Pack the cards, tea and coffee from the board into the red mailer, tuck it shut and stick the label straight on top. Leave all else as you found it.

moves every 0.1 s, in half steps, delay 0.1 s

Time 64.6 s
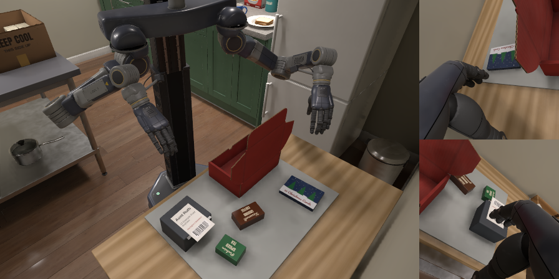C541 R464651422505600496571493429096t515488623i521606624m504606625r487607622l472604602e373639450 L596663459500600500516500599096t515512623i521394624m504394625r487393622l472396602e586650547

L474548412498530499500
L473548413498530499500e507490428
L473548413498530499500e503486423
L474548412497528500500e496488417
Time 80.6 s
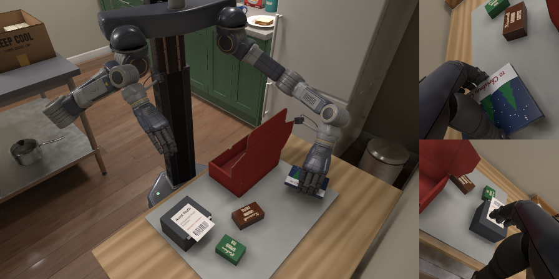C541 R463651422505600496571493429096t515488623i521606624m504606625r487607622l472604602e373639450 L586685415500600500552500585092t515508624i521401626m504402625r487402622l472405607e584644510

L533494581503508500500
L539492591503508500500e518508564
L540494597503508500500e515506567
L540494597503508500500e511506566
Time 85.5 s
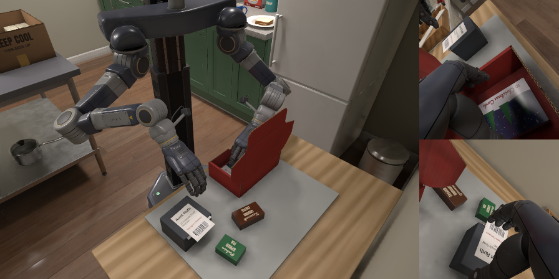C541 R491665389502600497577497436084t515498625i521597626m504598625r488599622l472598606e399637424 L533678440493600496568508573096t515513622i521398625m504394625r487394622l473400605e575663529

R564528428497492500500e565494468 L553452571476472532500
R562530427497492500500e565490470 L558458578472470534500
R558538429497494500500e570494474 L559462579474466525500
R555544432500496500500e575500481 L558468581480462515500
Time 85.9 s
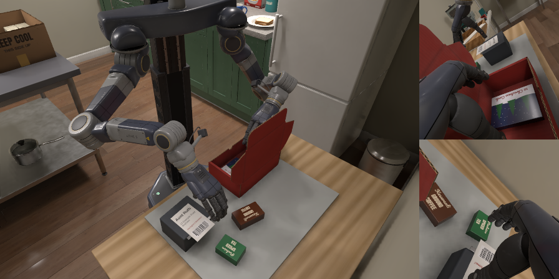C541 R505672372500600496581498441087t515496625i521598625m504598625r488599622l472598606e414636417 L545667455473592472545538581096t515513623i521396625m504394625r487394622l472395602e555677550

R552550436503498500500e575502487 L558474581490456502500
R545552444504500498500e574502491 L559478579500452490500e405526487
R533540460504500498500 L558484581511448483500e430520466
R519524477 L555492581522446482500e463510470
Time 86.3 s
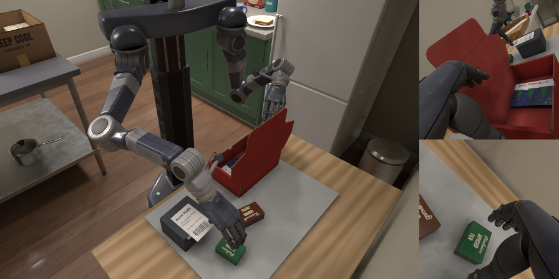C541 R516683359500600500582500442092t516491624i521598625m504598625r488599622l472598606e430635415 L559661472487590458515543589096t515513623i521395625m504394625r487394622l472395602e532683549

R507520488t499509502 L552498581527450489500e497504485
Rt498514503 L550502582528454494500
Rt498518504 L547504582527460501500
Rt497520504 L542506578523468506500
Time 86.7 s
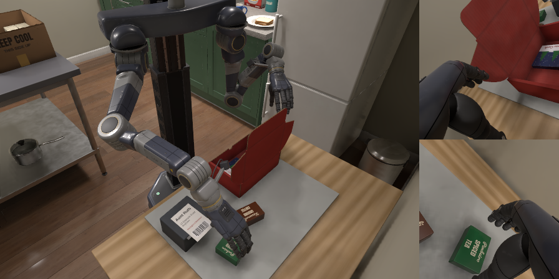C541 R518684358499600501581502442096t517484621i521598625m504598625r488599622l472598606e433634415 L571661491506597475482526595096t515513623i521395625m504394625r487394622l472395602e533683548

Rt497522504 L530506558516478508500
Rt497524504 L518504535511486506500
Rt497526503 L509502515506492502500
Rt498525503
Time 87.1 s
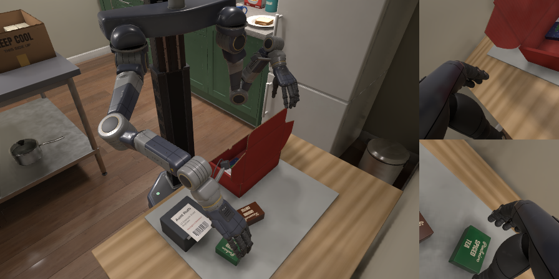C541 R518683358498600501581502442094t515488623i521598625m504598625r488599622l472598606e433634415 L576662503505599486467515593096t515513623i521395625m504394625r487394622l472395602e536682551

Rt498525502
R498512499497500495500t500505501
Rt501489500
Rt502485499
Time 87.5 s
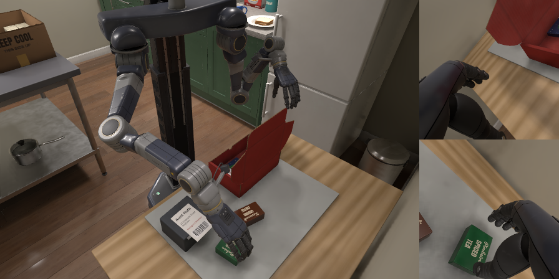C541 R518686357499600500582501442074t513509626i521598625m504598625r488599622l472598606e432636415 L577662502505599487466514593096t515513623i521395625m504394625r487394622l472395602e537682551

R497494503 L498498506
R497494503 L496498505
R497494503
Rt500499500 L499500502
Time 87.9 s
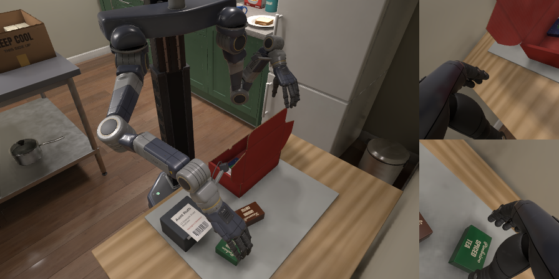C541 R518685357500600500582500442086t515497624i521598625m504598625r488599622l472598606e431636415 L576662503505599486466514593096t515513623i521395625m504394625r487394622l472395602e537682551

hold
hold
R500504503
R500512503
R499526502
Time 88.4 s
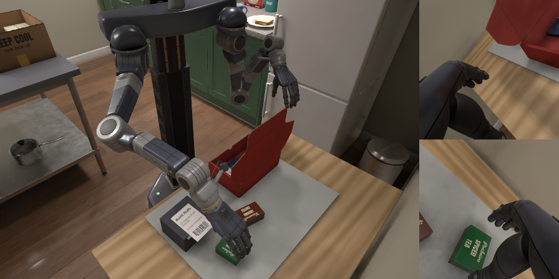C541 R518686357500600500582500442087t515496624i521598625m504598625r488599622l472598606e431636415 L576662503505599486466514593096t515513623i521395625m504394625r487394622l472395602e537682551

R499536502
R499540502
R499538502
R499528502
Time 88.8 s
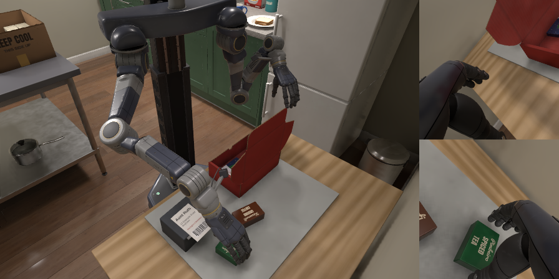C541 R518694357500600500582500442087t515496624i521598625m504598625r488599622l472598606e433640417 L576662503505599486466514593096t515513623i521395625m504394625r487394622l472395602e537682551

R499516502
R500506503
hold
hold
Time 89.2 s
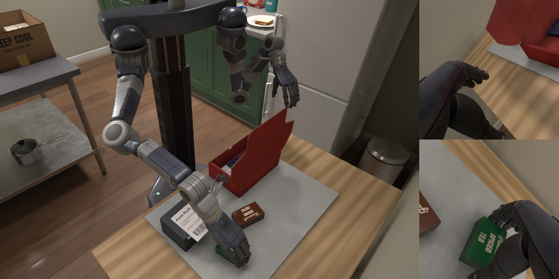C541 R518697357500600500582500442087t515496624i521598625m504598625r488599622l472598606e433641418 L576662503505599486466514593096t515513623i521395625m504394625r487394622l472395602e537682551

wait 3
R500502500
R501502498
R500502500
hold
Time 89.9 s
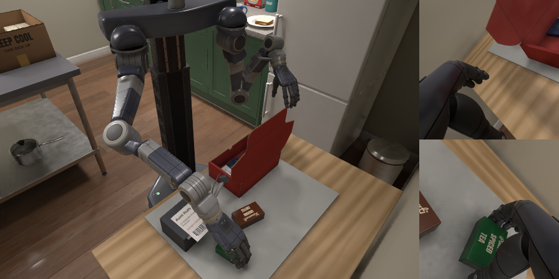C541 R518698357500600500582500442087t515496624i521598625m504598625r488599622l472598606e434641418 L576662503505599486466514593096t515513623i521395625m504394625r487394622l472395602e537682551

hold
Rt500501500m500499500l500501500
Rt500505500i500495500m500495500r500495500l500498501
R499498502l501497502
Rt500504500i500496500m500495500r500495500l501496502
Rt500504500i500496500m500495500r500495500l500497501
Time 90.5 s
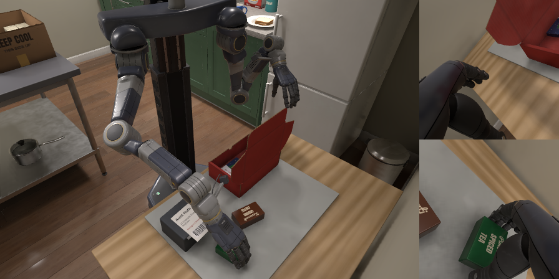C541 R518698357500600500582500442078t515500625i521593626m504594625r488594622l472596607e434642418 L576662503505599486466514593096t515513623i521395625m504394625r487394622l472395602e537682551

Rt500504500i500496500m500495500r500495500
Rt500504500i500496500m500495500r500495500l500496502
Rt500499500i500496500m500501500r500495500l500490502
Rt500505500i500499500m500499500l500495501
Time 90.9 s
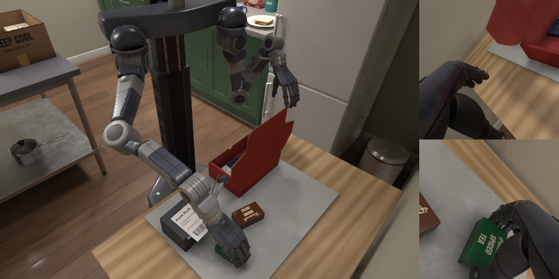C541 R518698357500600500582500442072t515502624i521590625m504589625r488589622l472592608e434642418 L576662503505599486466514593096t515513623i521395625m504394625r487394622l472395602e537682551

Rt500512501i500497501m500498500r500499500l500498500
Rt500518500i500495500m500496500
R499496502i500493500r500499500
R499492502t499514500m500496500
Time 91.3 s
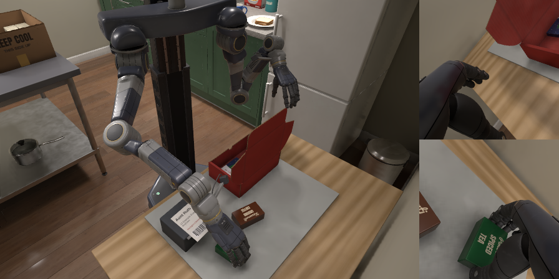C541 R518698357500600500582500442070t516504625i521590626m504590625r487589622l472587609e434641418 L576662503505599486466514593096t515513623i521395625m504394625r487394622l472395602e537682551

R499476502m500495500
R499458502e493476489
R499446502e493474489
R497444503e495478491
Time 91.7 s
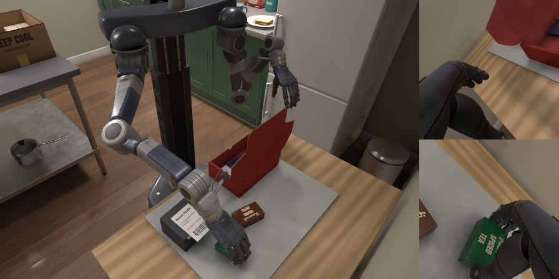C541 R518692357500600500582500442070t515504625i521589625m504590626r487589622l472587609e432638416 L576662503505599486466514593096t515513623i521395625m504394625r487394622l472395602e537682551

R497454503
R499468502
R500484503
hold
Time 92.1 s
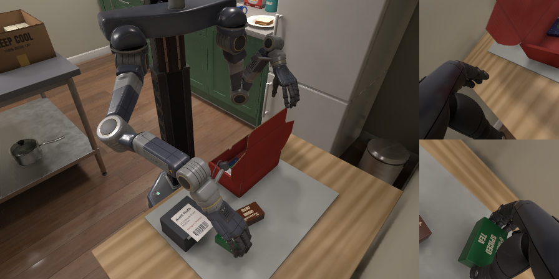C541 R518683357500600500582500442070t515504625i521589625m504590626r487589622l472587609e431635415 L576662503505599486466514593096t515513623i521395625m504394625r487394622l472395602e537682551

R499498502
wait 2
R498488512500504500500
R499474527499510502500
R492462551497512503500
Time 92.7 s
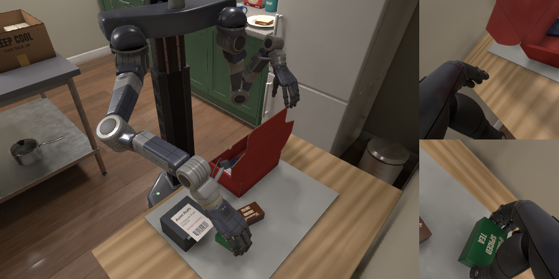C541 R518681359500600500580500440070t515504625i521589625m504590626r487589622l472587609e430634415 L576662503505599486466514593096t515513623i521395625m504394625r487394622l472395602e537682551

R482456573499514502500e456490500
R469464588500512500500e447498506
R458478592503506500500e443510513
R453488593506502499500e441516519
